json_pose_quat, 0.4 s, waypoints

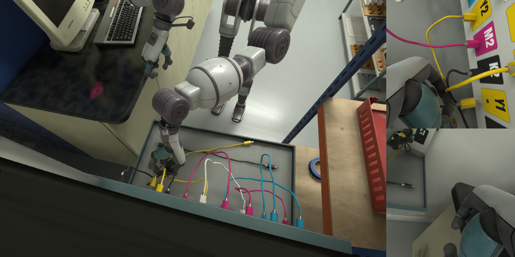R 559 -195 964, -1 -4 -100, 94 -34 0, 16, tips 24 33 133, 25 84 136, 9 55 93. L 924 -34 904, 69 -49 -53, 10 -67 74, 0, tips 25 -55 135, 28 -72 136, 9 -56 78. Base. Camera 1010 198 1539, -40 -25 -88, -40 91 -7
{"right": {"position": [0.559, -0.195, 0.964], "rotation": [0.012, 0.819, 0.574, -0.013], "gripper": 0.016, "thumb": [0.024, 0.033, 0.133], "index": [0.025, 0.084, 0.136], "middle": [0.009, 0.055, 0.093]}, "left": {"position": [0.924, -0.034, 0.904], "rotation": [0.360, 0.855, 0.192, 0.321], "gripper": 0.000, "thumb": [0.025, -0.055, 0.135], "index": [0.028, -0.072, 0.136], "middle": [0.009, -0.056, 0.078]}, "base": [0.000, 0.000, 0.000]}

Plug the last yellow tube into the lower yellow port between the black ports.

{"right": {"thumb": [0.025, 0.032, 0.133], "index": [0.025, 0.084, 0.135], "middle": [0.009, 0.054, 0.093]}, "left": {"position": [0.926, -0.034, 0.905], "rotation": [0.362, 0.856, 0.195, 0.315], "thumb": [0.027, -0.069, 0.125], "index": [0.030, -0.059, 0.129]}}
